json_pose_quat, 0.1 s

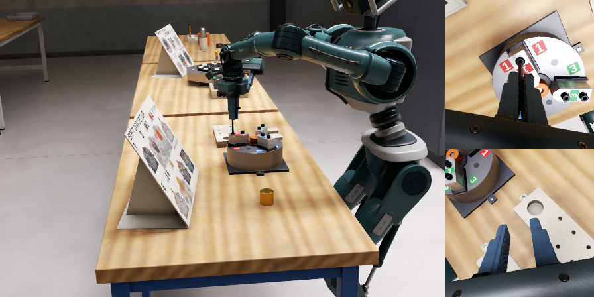R 402 -302 199, 31 55 -77, 86 -50 -1, 26. L 471 -19 174, 0 1 -100, -69 -73 0, 6. Base. Camera 672 1836 692, -8 -94 -32, -100 9 -2
{"right": {"position": [0.402, -0.302, 0.199], "rotation": [0.171, -0.818, -0.467, -0.289], "gripper": 0.026}, "left": {"position": [0.471, -0.019, 0.174], "rotation": [0.003, -0.929, 0.369, 0.001], "gripper": 0.006}, "base": [0.000, 0.000, 0.000]}

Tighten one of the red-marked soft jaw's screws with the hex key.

{"left": {"position": [0.471, -0.019, 0.170], "gripper": 0.000}}
